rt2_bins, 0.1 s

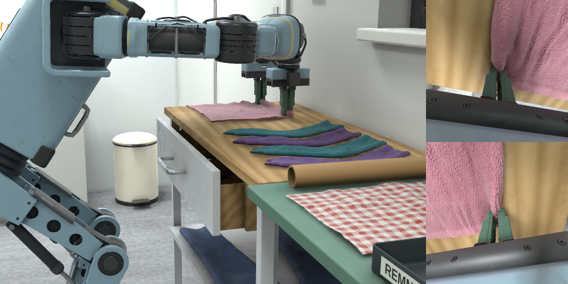R 629 -99 796, 0 1 -100, 100 6 0, 7. L 624 106 796, 0 -1 -100, -100 -4 0, 4. Base. Camera 4 -1625 1085, 25 94 -22, 97 -26 0

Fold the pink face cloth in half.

0 123 128 134 128 128 128 239 123 128 134 128 128 128 255 128 128 128
